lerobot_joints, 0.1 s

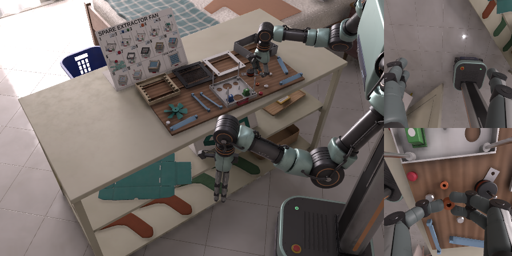R joints 4 31 86 31 -90 51, 437 -434 73, 1 -1 -100, 60 -80 2, 8, tips 0 -14 129, 12 10 131, -12 11 130. L joints 21 14 93 14 -115 91, 512 317 193, 0 0 -100, 0 -100 0, 126, tips 0 75 145, 12 -74 147, -12 -74 147. Torso joints 853. Base. Camera 443 1077 1214, 15 -68 -71, -98 -20 -2
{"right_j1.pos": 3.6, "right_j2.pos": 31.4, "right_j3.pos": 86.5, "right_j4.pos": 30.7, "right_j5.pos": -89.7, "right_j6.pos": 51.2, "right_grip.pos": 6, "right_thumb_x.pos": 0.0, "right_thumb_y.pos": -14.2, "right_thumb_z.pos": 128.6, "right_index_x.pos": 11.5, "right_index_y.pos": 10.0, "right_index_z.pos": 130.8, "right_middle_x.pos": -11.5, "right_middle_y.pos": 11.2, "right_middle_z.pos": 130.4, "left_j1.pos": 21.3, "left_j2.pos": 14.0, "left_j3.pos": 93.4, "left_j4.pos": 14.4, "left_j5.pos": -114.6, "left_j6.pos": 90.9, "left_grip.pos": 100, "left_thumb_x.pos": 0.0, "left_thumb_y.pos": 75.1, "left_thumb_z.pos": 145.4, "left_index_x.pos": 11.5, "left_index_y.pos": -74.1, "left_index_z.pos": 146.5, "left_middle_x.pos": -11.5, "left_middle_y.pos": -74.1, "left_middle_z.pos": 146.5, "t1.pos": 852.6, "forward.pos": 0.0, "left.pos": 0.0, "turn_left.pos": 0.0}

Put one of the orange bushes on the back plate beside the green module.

{"right_j1.pos": 11.0, "right_j2.pos": 26.6, "right_j3.pos": 86.6, "right_j4.pos": 25.6, "right_j5.pos": -97.3, "right_j6.pos": 60.4, "right_grip.pos": 0, "right_thumb_x.pos": 0.0, "right_thumb_y.pos": -11.6, "right_thumb_z.pos": 127.5, "right_index_x.pos": 11.5, "right_index_y.pos": 7.3, "right_index_z.pos": 129.6, "right_middle_x.pos": -11.5, "right_middle_y.pos": 8.4, "right_middle_z.pos": 129.0, "left_j1.pos": 21.3, "left_j2.pos": 14.0, "left_j3.pos": 93.4, "left_j4.pos": 14.4, "left_j5.pos": -114.6, "left_j6.pos": 90.9, "left_grip.pos": 100, "left_thumb_x.pos": 0.0, "left_thumb_y.pos": 75.2, "left_thumb_z.pos": 145.4, "left_index_x.pos": 11.5, "left_index_y.pos": -74.1, "left_index_z.pos": 146.5, "left_middle_x.pos": -11.5, "left_middle_y.pos": -74.1, "left_middle_z.pos": 146.5, "t1.pos": 852.6, "forward.pos": 0.1, "left.pos": -0.1, "turn_left.pos": 0.0}
